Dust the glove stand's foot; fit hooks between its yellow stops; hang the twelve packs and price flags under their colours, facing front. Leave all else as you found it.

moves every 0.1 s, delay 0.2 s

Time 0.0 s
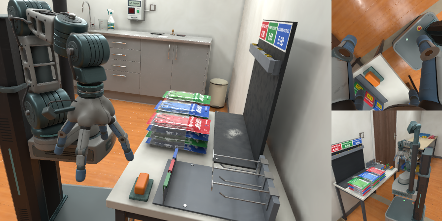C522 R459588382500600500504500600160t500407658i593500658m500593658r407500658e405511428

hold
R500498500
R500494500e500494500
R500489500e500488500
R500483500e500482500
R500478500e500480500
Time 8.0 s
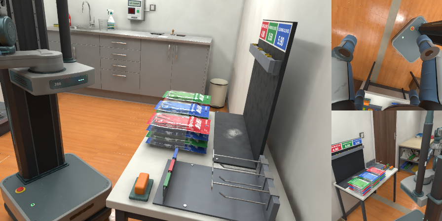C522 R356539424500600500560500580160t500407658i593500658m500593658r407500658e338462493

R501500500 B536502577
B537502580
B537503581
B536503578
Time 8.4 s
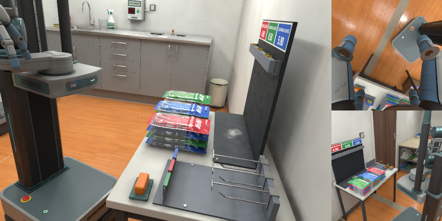C522 R390539418500600500542500591160t500407658i593500658m500593658r407500658e358462481

B535503573
B532502565
B527502557
B522501547
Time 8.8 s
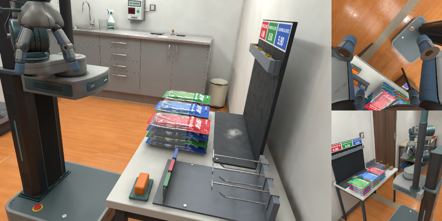C522 R425539419500600500521500598160t500407658i593500658m500593658r407500658e379462474

B517501534
R499500500 B511501520
B505501508
R498500500
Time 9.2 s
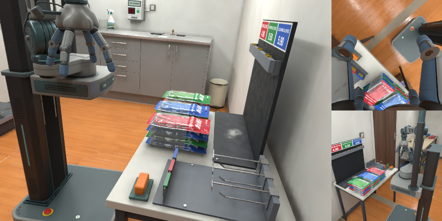C522 R442539423500600500510500600160t500407658i593500658m500593658r407500658e391462472

hold
hold
hold
hold
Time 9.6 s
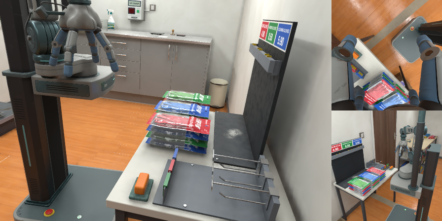C522 R442539423500600500510500600160t500407658i593500658m500593658r407500658e391462472

R507508495501503500500t500512500i488500500m500488500r512500500 B500500500
R515517490501507500500
R522525484501510501500t500511499i489500499m500489499r511500499
R526530481502512501500t500510499i490500499m500490499r510500499
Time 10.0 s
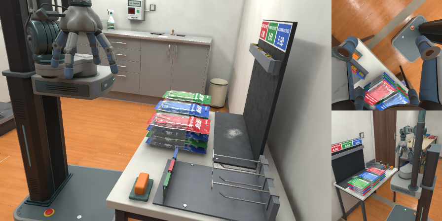C522 R445543421500600501515499599149t500416658i584500658m500584658r416500658e394462469

R530534479502513500500t500512500i489500500m500489500r511500500
R533537477502514500500t500512500i488500500m500488500r512500500
R533538476502515500500t500513500i488500500m500488500r512500500
R534539476502516500500t500512500i488500500m500488500r512500500
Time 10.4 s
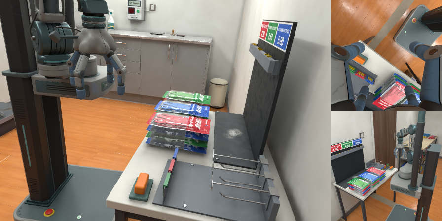C522 R457556413499600505533496594123t500430657i572500658m500572658r428500658e411463456

R534539475501516500500t500512500i488500500m500488500r512500500
R534539476501515500500t500512500i488500500m500488500r512500500
R533539476502515500500t500512500i488500500m500488500r512500500
R532539476502515500500t500505500i488500500m500488500r512500500
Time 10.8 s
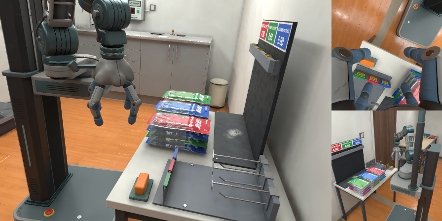C522 R471573403499600509553493585093t500446657i558500658m500558658r442500658e429469441

R531540477501515500500t500505500i495500500m500495500r505500500
R530541479501515500500i495500500m500495500r505500500
R525539483501514500500t500506499i492500498m500492498r508500498
R519536486501512500500t500501500i497500500m500497500r503500500
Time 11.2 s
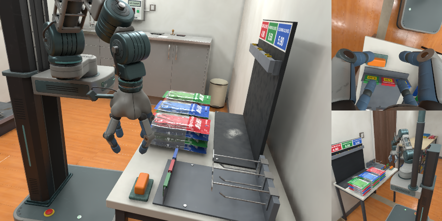C522 R484589394500599512570491571076t500454657i548500658m500548658r452500658e444482428

R512529491501509500500
R507523495500507499500
R503513498
hold
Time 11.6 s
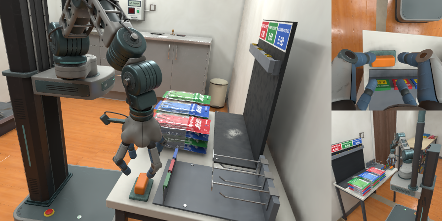C522 R490602390501599514579490560071t500455657i545500658m500545658r455500658e452492422

R500500500500500500500
hold
hold
R501509500
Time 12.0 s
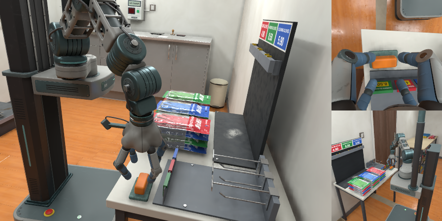C522 R490603390502599514580490559072t500455657i545500658m500545658r455500658e452492422

R501518501e503513495
R501521500e502514495
R500518500
R500516500
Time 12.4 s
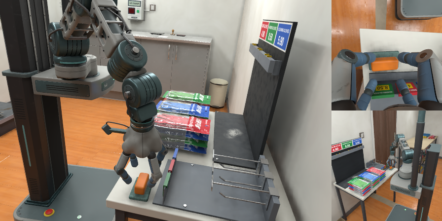C522 R491609390502599514580490559072t500455657i545500658m500545658r455500658e453496420

R500514501
R499508500
hold
R500500500
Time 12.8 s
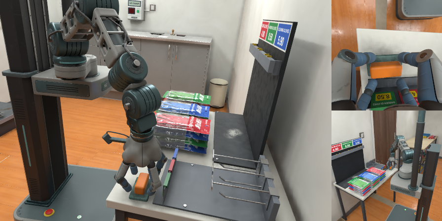C522 R490615390502599514580490559072t500455657i545500658m500545658r455500658e454500419

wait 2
Rt500512500i488500500m500488500r512500500
hold
Rt500512500i487500500m500487500r513500500
Rt500512500i487500500m500487500r513500500
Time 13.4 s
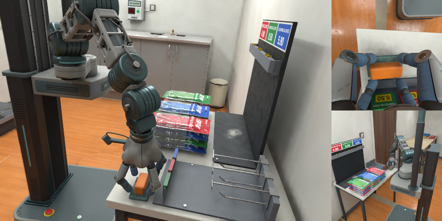C522 R490615390502599514580490559055t500464658i537500658m500537658r462500658e454500419

Rt500512500i487500500m500487500r513500500
Rt500504498i493500497m500493497r507500497
Rt500510493i482500490m500482490r518500490
Rt500518490i472500484m500471484r529500484
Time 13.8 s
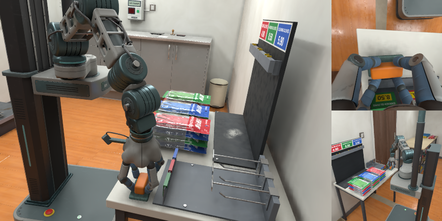C522 R490614390502599514580490559044t500469659i531500660m500532660r468500660e454499419

R500499500t500519491i471500484m500470484r530500484
R500497500
R500492500i472500486
R500487500
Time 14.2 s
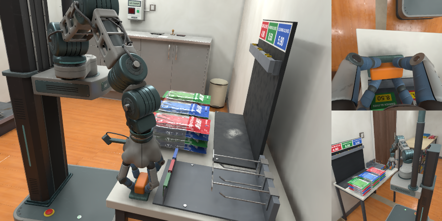C522 R490614390502599514580490559041t500470656i530500657m500530657r469500657e454499419

R501479501500501500500
R504472503500504500500
R510467508500509500500
R520467515501515500500
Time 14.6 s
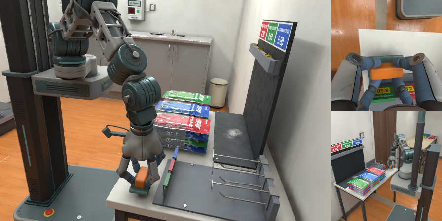C522 R491606391503599514581490557041t500470656i530500657m500530657r469500657e452494421

R530470523501518499500
R537475528501519499500
R540479531501519499500
R542483532501519499500
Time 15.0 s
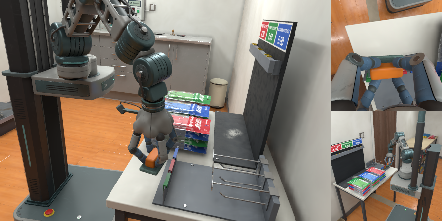C522 R502594400507599513593489536041t500470656i530500657m500530657r469500657e455486429

R542486532501519498500
R542488532501519498500
R542489532501520499500
R543490533501520499500
